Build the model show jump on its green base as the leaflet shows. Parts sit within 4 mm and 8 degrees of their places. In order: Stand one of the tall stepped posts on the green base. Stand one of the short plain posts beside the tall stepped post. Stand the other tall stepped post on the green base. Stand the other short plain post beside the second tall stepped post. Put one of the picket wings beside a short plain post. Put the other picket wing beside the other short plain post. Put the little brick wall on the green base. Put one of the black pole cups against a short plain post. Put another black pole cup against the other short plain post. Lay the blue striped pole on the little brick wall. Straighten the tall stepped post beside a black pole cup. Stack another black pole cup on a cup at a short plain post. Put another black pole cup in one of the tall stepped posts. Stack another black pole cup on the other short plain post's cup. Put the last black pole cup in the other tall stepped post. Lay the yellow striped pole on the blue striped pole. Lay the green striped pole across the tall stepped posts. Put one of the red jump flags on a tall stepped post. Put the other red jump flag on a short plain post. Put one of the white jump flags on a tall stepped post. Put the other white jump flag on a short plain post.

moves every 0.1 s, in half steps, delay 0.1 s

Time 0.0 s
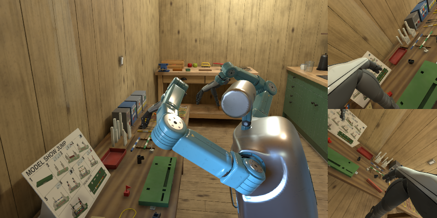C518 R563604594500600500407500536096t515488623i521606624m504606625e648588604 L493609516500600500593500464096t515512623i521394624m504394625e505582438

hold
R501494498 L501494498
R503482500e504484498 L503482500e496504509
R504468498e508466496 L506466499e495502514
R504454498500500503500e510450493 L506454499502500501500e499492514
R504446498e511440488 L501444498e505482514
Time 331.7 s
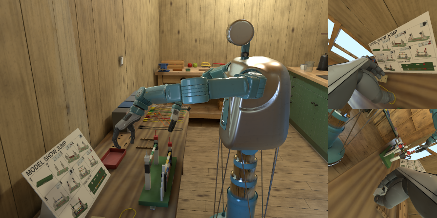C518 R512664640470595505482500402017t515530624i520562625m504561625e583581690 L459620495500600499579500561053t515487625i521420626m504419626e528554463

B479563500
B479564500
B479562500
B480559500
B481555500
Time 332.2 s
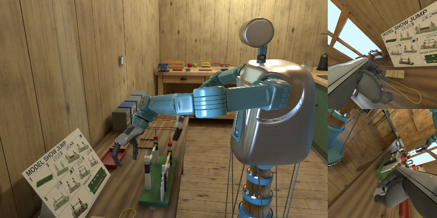C518 R519664604470595505482500402017t515530624i520562625m504561625e590581654 L466620459500600500579500561053t515487625i521420626m504419626e535554427

B483549499
B486542499
B489533500
B491524500
B495515500
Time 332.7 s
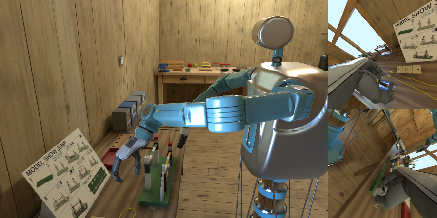C518 R524663580470595505482500402017t515530624i520562625m504561625e595581628 L470620435500600500579500561053t515487625i521420626m504419626e540554401

hold
hold
hold
hold
hold
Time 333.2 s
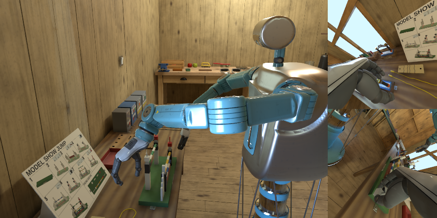C518 R524664578470595505482500402017t515530624i520562625m504561625e596581624 L471620433500600500579500561053t515487625i521420626m504419626e541554397

hold
Rt499515495
hold
hold
R500494483500508500500
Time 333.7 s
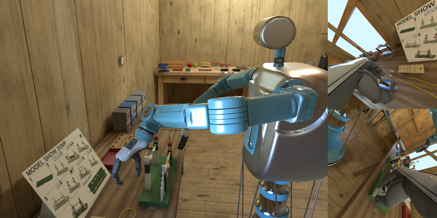C518 R525664578470595505482500402017t513530624i520562625m504562625e596581624 L471620433500600500579500561053t515487625i521420626m504419626e541554397

R498488466500518500500
R499482452500524500500
R499480442500526500500t502514496e488498496
R497476433500530500500e490516490
R494474431500534500500
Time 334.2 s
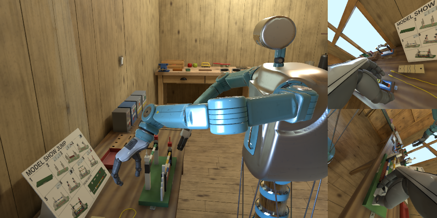C518 R524660567471595511465500406017t513530624i520562625m504562626e594579624 L471620433500600500579500561053t515487625i521420626m504419626e541554397

R492472430502536501500
R491474428502538501500
R488472429500538500500
R487472430500536500500
R487472430500536500500
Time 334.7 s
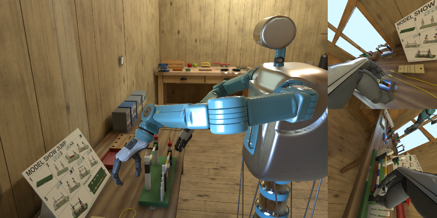C518 R522653548477595520437501422017t514530624i520562625m504562626e589589617 L471620433500600500579500561053t515487625i521420626m504419626e541554397

R485472429500536500500
R482472430502536501500
R481474431502536501500e438528422
R478474432500536500500
R474472434501536498500
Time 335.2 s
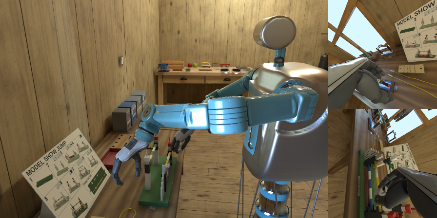C518 R518645530484595527415501447017t514530624i520562625m504562626e575600600 L471620433500600500579500561053t515487625i521420626m504419626e541554397

R472472434501534498500
R469474435503534500500e449496405
R464474438502536501500t503515496e450484403
R461474439500536500500e458482402
R460478440500534500500
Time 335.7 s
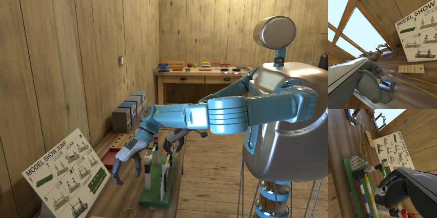C518 R510638513495595531403502478017t514530624i520562625m504562625e561600575 L471620433500600500579500561053t515487625i521420626m504419626e541554397

R458482439500534500500e472474400
R460496440500534500500e474462401
R460512443500534500500e480456403
R469526457500526500500e489462424
R484532478502516501500e496476455
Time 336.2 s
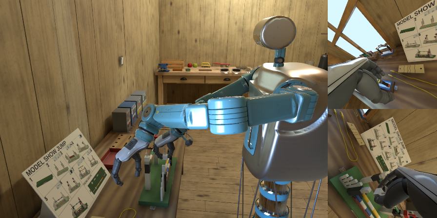C518 R500637497506595532400503509017t515530624i520562625m504562625e554592549 L471620433500600500579500561053t515487625i521420626m504419626e541554397

R495526494e499490482
R498514499499502502500
hold
hold
hold
R500502500
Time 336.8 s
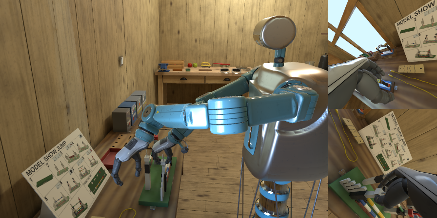C518 R499642496507595532401503514017t515530624i520562625m504562625e553589542 L471620433500600500579500561053t515487625i521420626m504419626e541554397

R500506500500500503500
R500508500
R500508500499500502500
R500508500
R500510500
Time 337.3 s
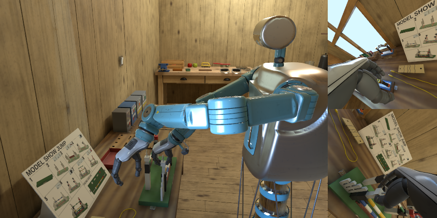C518 R499643496505595531401501514017t515530624i520562625m504562625e554590543 L471620433500600500579500561053t515487625i521420626m504419626e541554397

R502512501
R500512500
R500512500
R500512500
R500510500
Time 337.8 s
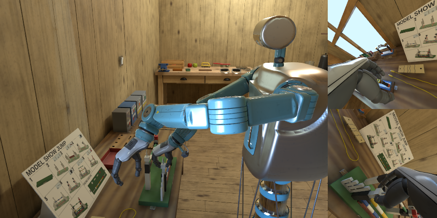C518 R499646496506595531401501514017t515530624i520562625m504562625e554591542 L471620433500600500579500561053t515487625i521420626m504419626e541554397

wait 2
Rt501513496i500493498m500495498 Li500499500m500499500
Rt500505499i500497499m500498499 Lt500506500i500494500m500494500
Rt500499500i500501500m500501500 Lt500508500i500491500m500491500
Rt500499500i500501500
Rt500499500i500502500m500502500
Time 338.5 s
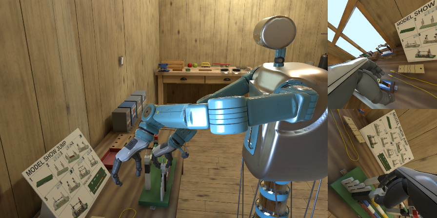C518 R499647496505595531401501514019t514529624i521562625m504562625e555592542 L471620433500600500579500561062t515492625i521414626m504414626e541554397

Rt500498500i500502500m500502500
Rt501496500i500505500m500505500
Rt501490500i500510500m500511500
Rt501486500i500515500m500516500
Rt500483500i500518500m500518500
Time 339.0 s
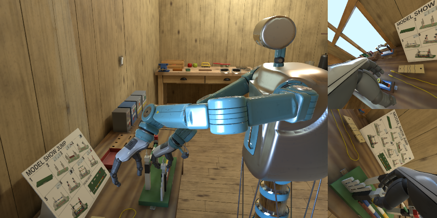C518 R499647496505595531401501514030t515524624i521568625m504568625e555592542 L471620433500600500579500561070t515495625i521411626m504411626e541554397

Rt500485500i500516500m500516500
hold
hold
Rm500501500
hold
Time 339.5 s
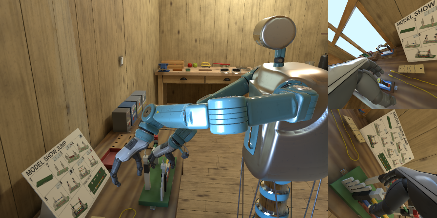C518 R499647496505595531401501514070t515504624i521589625m504589626e555592542 L471620433500600500579500561070t515495625i521411626m504411626e541554397

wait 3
R500498500
R500486500
R499472504
R500450517493500502500e481474538
R499430532488500503500e472454569
